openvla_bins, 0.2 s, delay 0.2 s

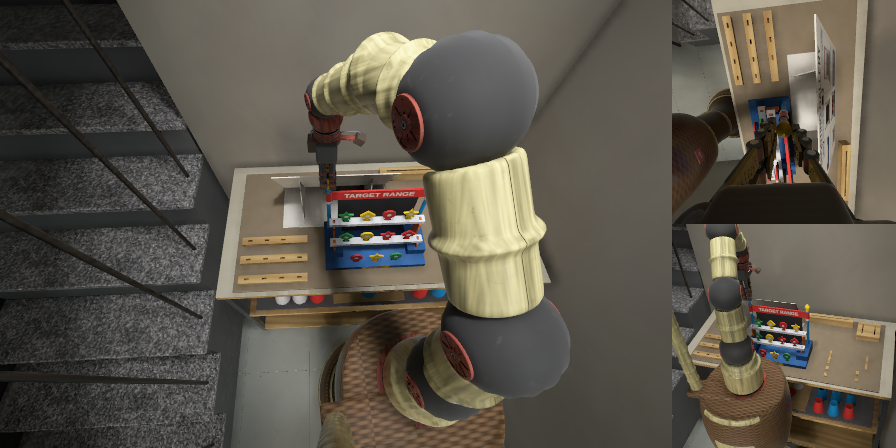R -22 -128 854, 0 48 88, 1 -88 48, 24. Base. Camera 1036, 0 -48 -88

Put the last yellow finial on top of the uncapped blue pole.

128 130 132 128 128 128 39 128 128 128
